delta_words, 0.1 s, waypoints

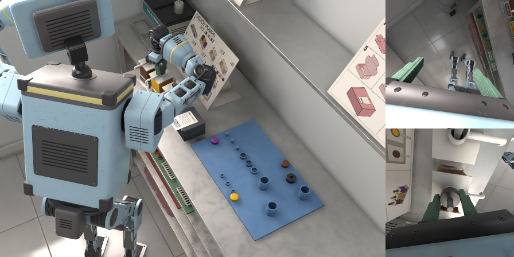R -131 1413 1571, 1 100 0, -55 1 -83, 40. L -561 1171 1469, 0 100 0, 97 0 -22, 110. Base. Camera 1578, 1 76 65, 100 -1 0

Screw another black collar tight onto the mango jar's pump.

R left 2 down 2 tipaway 0 close 6 L left 1 up 1 away 1 tipaway 0 B500500500
